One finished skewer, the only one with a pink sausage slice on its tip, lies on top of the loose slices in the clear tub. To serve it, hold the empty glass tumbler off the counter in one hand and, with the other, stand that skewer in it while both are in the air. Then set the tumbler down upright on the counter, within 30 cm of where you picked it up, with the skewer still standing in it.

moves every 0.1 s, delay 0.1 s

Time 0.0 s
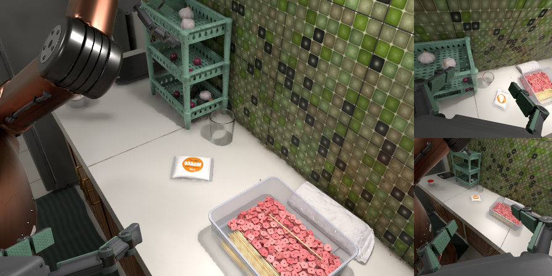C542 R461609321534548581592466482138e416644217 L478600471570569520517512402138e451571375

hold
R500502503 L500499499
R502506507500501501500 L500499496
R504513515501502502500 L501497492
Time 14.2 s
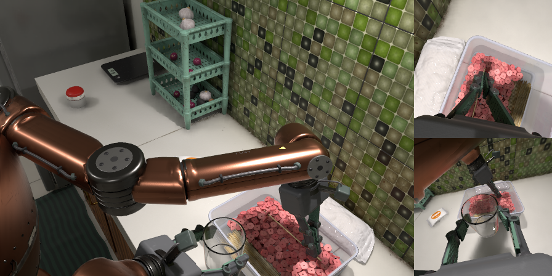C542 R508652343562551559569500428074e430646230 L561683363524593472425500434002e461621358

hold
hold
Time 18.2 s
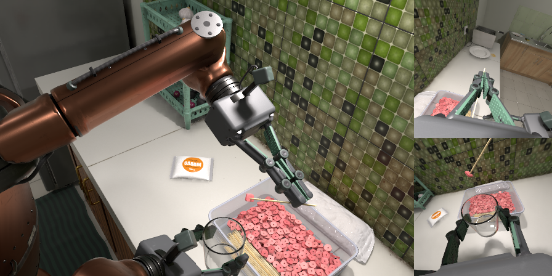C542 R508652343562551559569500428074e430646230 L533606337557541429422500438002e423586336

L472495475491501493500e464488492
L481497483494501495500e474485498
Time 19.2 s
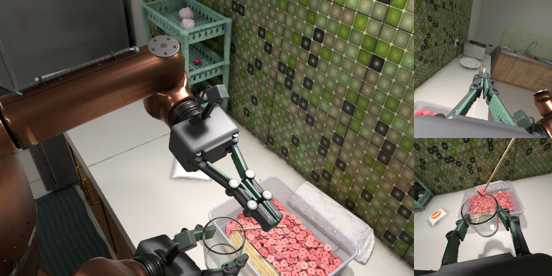C542 R508652343562551559569500428074e430646230 L521604326559525423421500439002e408583331

L492522510494500495500e504503500
L488529514493500495500e507505500
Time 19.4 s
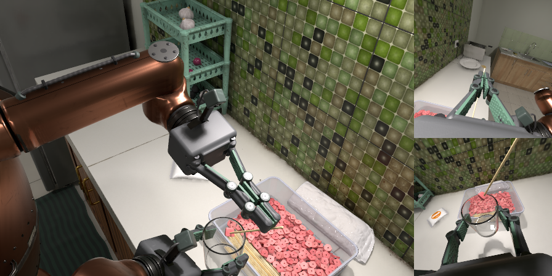C542 R508652343562551559569500428074e430646230 L521607327559522423421500439002e408583331

L486533516493501495500e512508500
L486533516494501496500e513508500
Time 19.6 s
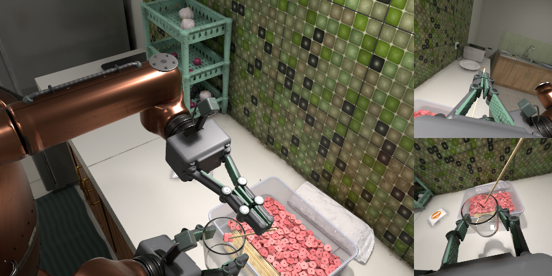C542 R508652343562551559569500428074e430646230 L519611329560517422421500439002e409584331

L489530514495500496500
L492525510
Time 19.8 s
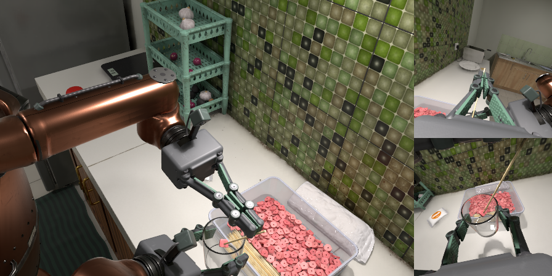C542 R508652343562551559569500428074e430646230 L516617332560512421421500439002e411586331

L495519506498500498500
L497513502
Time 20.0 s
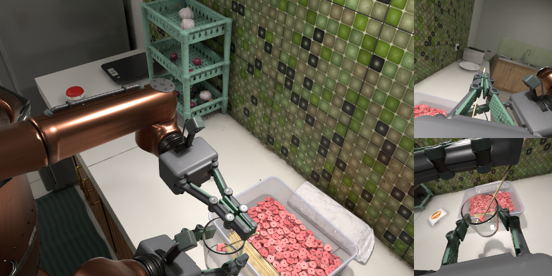C542 R508652343562551559569500428074e430646230 L515622334561508421421500439002e413587331

L499507501500501500500
hold
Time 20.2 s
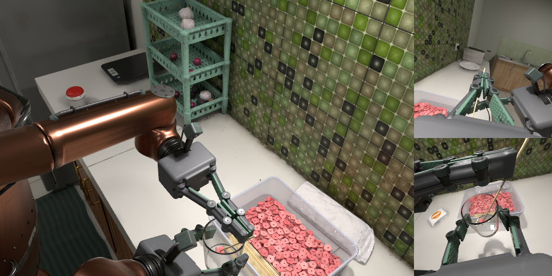C542 R508652343562551559569500428074e430646230 L514625335561508421421500439002e415589331

L500500501
hold
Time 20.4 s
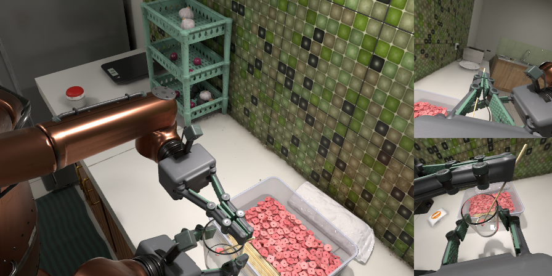C542 R508652343562551559569500428074e430646230 L514626335560508421420500439002e415589331

L499500500
hold
